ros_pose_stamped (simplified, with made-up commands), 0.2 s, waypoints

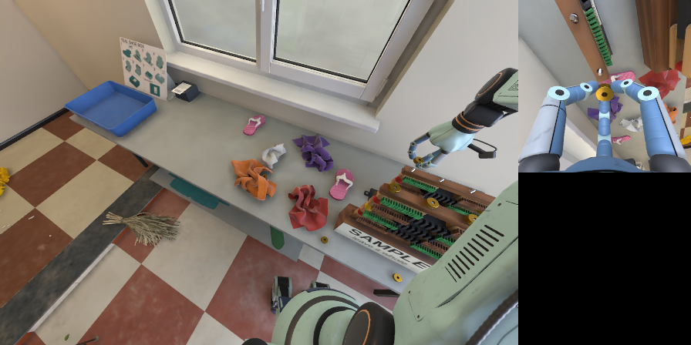R 478 -264 293, 1 2 -100, -29 96 2, 22, tips 0 -19 146, 16 10 146, -17 9 146. Base. Camera 42 220 774, 54 8 -84, 14 -99 0
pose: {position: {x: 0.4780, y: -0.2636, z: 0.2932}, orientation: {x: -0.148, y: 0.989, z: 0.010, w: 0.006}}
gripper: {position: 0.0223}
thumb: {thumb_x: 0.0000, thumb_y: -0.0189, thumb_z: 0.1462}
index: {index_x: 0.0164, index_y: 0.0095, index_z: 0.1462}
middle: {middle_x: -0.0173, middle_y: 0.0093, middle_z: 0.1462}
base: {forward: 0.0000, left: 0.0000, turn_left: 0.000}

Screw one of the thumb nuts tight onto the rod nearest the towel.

pose: {position: {x: 0.4773, y: -0.2798, z: 0.2972}, orientation: {x: -0.165, y: 0.986, z: 0.010, w: 0.006}}
gripper: {position: 0.0073}
thumb: {thumb_x: 0.0000, thumb_y: -0.0139, thumb_z: 0.1442}
index: {index_x: 0.0104, index_y: 0.0055, index_z: 0.1432}
middle: {middle_x: -0.0103, middle_y: 0.0053, middle_z: 0.1432}
